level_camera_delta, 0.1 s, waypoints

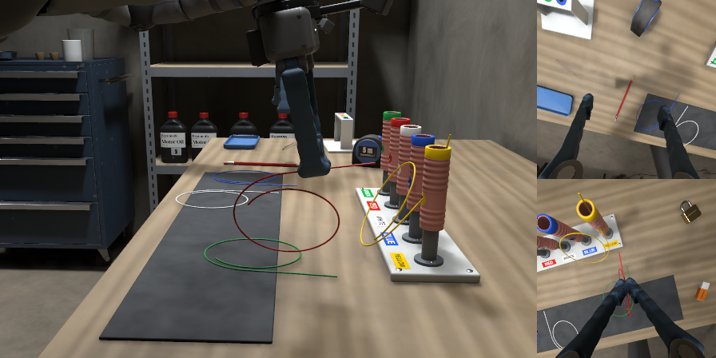R 50 135 560, 18 98 -3, -16 0 -99, 0. L 30 135 1101, 0 100 0, 7 0 -100, 124. Camera 270, 0 26 97, 100 0 0

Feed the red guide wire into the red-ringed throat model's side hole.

R521485589498495486500 L500501500
